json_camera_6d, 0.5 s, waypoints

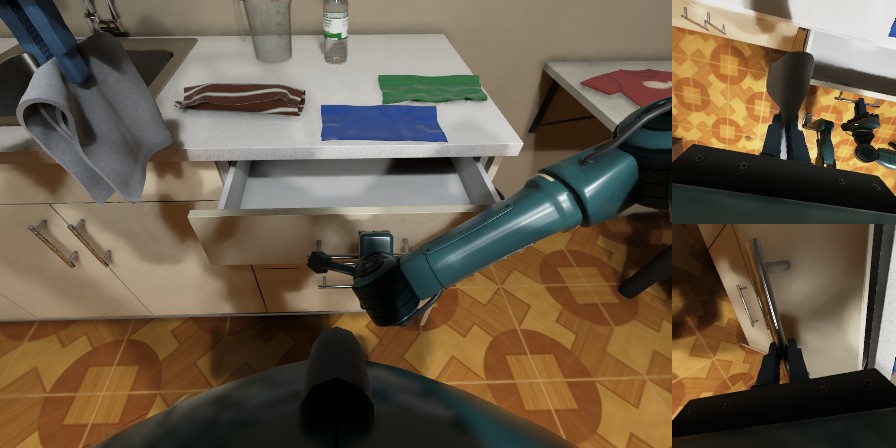R 60 58 573, 1 -9 100, -1 -100 -9, 12. L -268 -155 316, -1 62 79, 100 1 0, 9. Base. Head 0 48. Camera 1267, 0 -67 -74
{"right": {"position": [0.060, 0.058, 0.573], "rotation": [-1.000, 0.013, 0.015, -0.015, -0.995, -0.095], "gripper": 0.012}, "left": {"position": [-0.268, -0.155, 0.316], "rotation": [0.008, -0.786, 0.618, 1.000, 0.011, 0.002], "gripper": 0.009}, "base": [0.000, 0.000, 0.000], "head": [0.002, 0.838]}

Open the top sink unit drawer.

{"right": {"position": [0.058, 0.095, 0.543], "rotation": [-1.000, 0.000, 0.004, 0.000, -1.000, -0.010], "gripper": 0.008}, "left": {"position": [-0.268, -0.155, 0.316], "rotation": [0.003, -0.787, 0.618, 1.000, 0.007, 0.005], "gripper": 0.006}, "base": [0.000, 0.000, 0.000], "head": [0.002, 0.836]}
